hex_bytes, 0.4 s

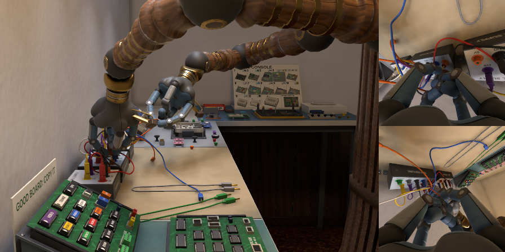R -93 224 1286, -43 59 -69, 4 -75 -67, 0, tips 0 21 145, 9 0 174, 0 -23 105, -10 0 174. L -220 296 1208, -17 90 39, 36 43 -83, 0, tips 0 -22 145, 9 -3 173, 0 23 106, -16 -4 177. Base. Camera 383, 0 18 98, 100 0 0

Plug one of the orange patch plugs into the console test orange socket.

8048037FD800800800FFF80080D7EF8008008008008008008008008008038798C4800800800FFF800800800800800800800800800800800800800800800
